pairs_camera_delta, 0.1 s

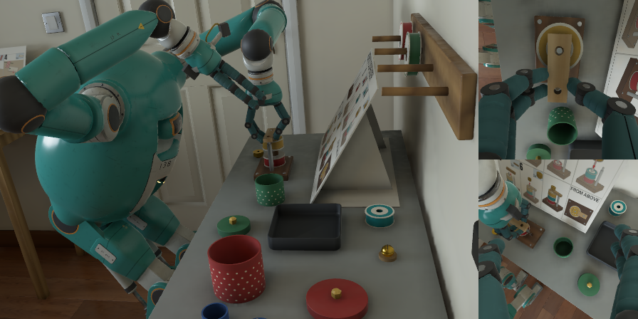R 6 -146 1029, 70 51 50, 37 35 -86, 126, tips 0 -75 146, 12 74 147, -12 74 147. L 76 -62 1225, 15 86 49, 97 -3 -25, 18, tips 0 18 144, 12 -18 146, -12 -18 146. Base. Camera 1287, -12 -92 -38

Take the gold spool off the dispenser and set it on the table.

R: position x=+0 y=+0 z=+0 | L: position x=-1 y=-10 z=-4 grip=-15 thumb thumb_x=+0 thumb_y=-18 thumb_z=-8 index index_x=+0 index_y=+16 index_z=-6 middle middle_x=+0 middle_y=+16 middle_z=-6 | base forward=+0 left=+0 turn_left=+0.0
